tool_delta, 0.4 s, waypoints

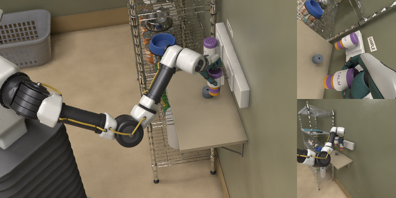R 126 1252 1352, 38 93 2, 22 -11 97, 44, tips 2 15 123, 25 72 125, 7 76 126, -10 43 56, -22 42 51. Base. Camera 1457, -6 70 71, 100 9 0

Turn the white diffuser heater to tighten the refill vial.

R491504504500499500485t509533493i497485497m499482494r500499501l500500500 B500500500
